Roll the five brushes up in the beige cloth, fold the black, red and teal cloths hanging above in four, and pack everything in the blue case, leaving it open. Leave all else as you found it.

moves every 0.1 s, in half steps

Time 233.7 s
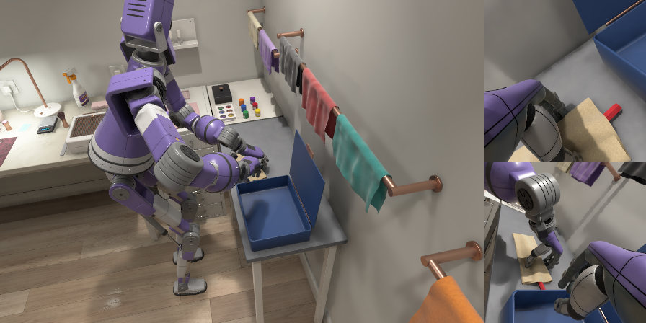C541 R494730486510597522540476588016t515531624i521562625m504563625r487563622e454641404 L500760529500600500403500474051t515487624i521421625m504422625r487421622e420714575

L496500499t500496500m500501500r500505500
L494500498t500491499i500504499m500503500r500505500
L494500498t501487498i500507499m500505499
L494500498t501488498i500508499m500505499r500504500
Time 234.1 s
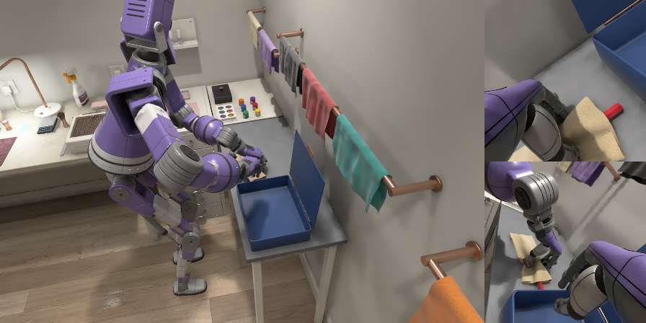C541 R494730486510597522540476588016t515531624i521562625m504563625r487563622e454641404 L499760529500600500403500474038t515479624i521426625m504425625r487427622e420714575

L494500498t501490498i500508499m500505499r500504500
L494502500r500505500
L492502499m500504500
L494502498t500496500i499504500m500503500r500504500
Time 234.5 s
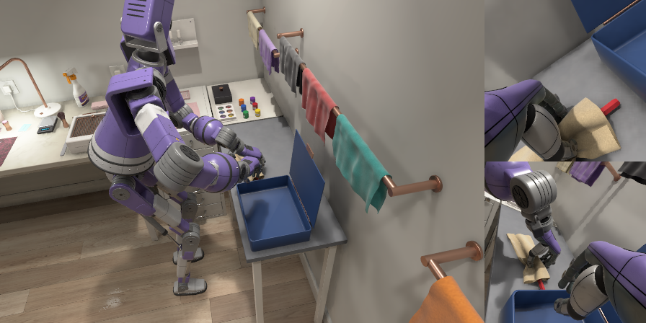C541 R494730486510597522540476588016t515531624i521562625m504563625r487563622e454641404 L498760529500600500403500474026t516472622i521431624m504430624r487431622e419714575

L494502498t499500501i500502501
L496502499t499501501m500501501r500503500
Li500502500m500501501r500503500
Lr500504499
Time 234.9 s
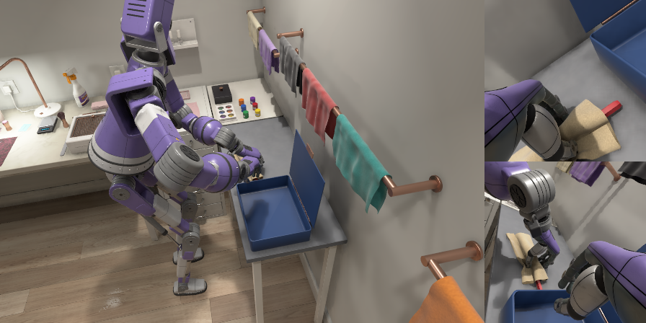C541 R494730486510597522540476588016t515531624i521562625m504563625r487563622e454641404 L497760528500600500403500474027t515474624i521432625m504432625r487434622e418714575

Lm500502500
Lt499500500m500501500
hold
hold
